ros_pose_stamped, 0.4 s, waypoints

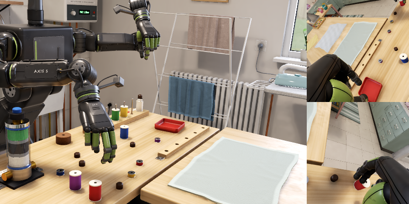R 668 -344 92, -1 1 -100, 89 -45 -1, 50, tips 15 14 124, 23 79 125, 6 79 125, -10 40 66, -21 39 59. L 460 160 283, 0 0 -100, -88 47 0, 8, tips 15 -30 125, 16 -64 126, 6 -43 74, -10 -40 66, -21 -39 59. Base. Camera 1218 -1018 476, -49 83 -26, 85 53 6
right_pose: {position: {x: 0.6681, y: -0.3435, z: 0.0919}, orientation: {x: -0.850, y: -0.526, z: 0.001, w: 0.007}}
right_gripper: {position: 0.0501}
right_thumb: {thumb_x: 0.0149, thumb_y: 0.0142, thumb_z: 0.1243}
right_index: {index_x: 0.0233, index_y: 0.0792, index_z: 0.1250}
right_middle: {middle_x: 0.0059, middle_y: 0.0794, middle_z: 0.1250}
right_ring: {ring_x: -0.0099, ring_y: 0.0401, ring_z: 0.0659}
right_little: {little_x: -0.0211, little_y: 0.0393, little_z: 0.0593}
left_pose: {position: {x: 0.4601, y: 0.1596, z: 0.2825}, orientation: {x: 0.514, y: -0.858, z: 0.001, w: 0.002}}
left_gripper: {position: 0.0083}
left_thumb: {thumb_x: 0.0150, thumb_y: -0.0303, thumb_z: 0.1245}
left_index: {index_x: 0.0156, index_y: -0.0641, index_z: 0.1260}
left_middle: {middle_x: 0.0063, middle_y: -0.0430, middle_z: 0.0737}
left_ring: {ring_x: -0.0101, ring_y: -0.0400, ring_z: 0.0658}
left_little: {little_x: -0.0211, little_y: -0.0392, little_z: 0.0594}
base: {forward: 0.0000, left: 0.0000, turn_left: 0.000}

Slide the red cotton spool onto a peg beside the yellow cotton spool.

right_pose: {position: {x: 0.7062, y: -0.4100, z: 0.0696}, orientation: {x: -0.903, y: -0.429, z: 0.001, w: 0.002}}
right_gripper: {position: 0.0505}
right_thumb: {thumb_x: 0.0148, thumb_y: 0.0139, thumb_z: 0.1242}
right_index: {index_x: 0.0234, index_y: 0.0791, index_z: 0.1250}
right_middle: {middle_x: 0.0058, middle_y: 0.0800, middle_z: 0.1249}
right_ring: {ring_x: -0.0099, ring_y: 0.0402, ring_z: 0.0658}
right_little: {little_x: -0.0208, little_y: 0.0399, little_z: 0.0585}
left_pose: {position: {x: 0.4602, y: 0.1596, z: 0.2824}, orientation: {x: 0.514, y: -0.858, z: 0.001, w: 0.003}}
left_gripper: {position: 0.0085}
left_thumb: {thumb_x: 0.0150, thumb_y: -0.0303, thumb_z: 0.1247}
left_index: {index_x: 0.0153, index_y: -0.0642, index_z: 0.1256}
left_middle: {middle_x: 0.0062, middle_y: -0.0431, middle_z: 0.0739}
left_ring: {ring_x: -0.0102, ring_y: -0.0398, ring_z: 0.0657}
left_little: {little_x: -0.0211, little_y: -0.0392, little_z: 0.0587}
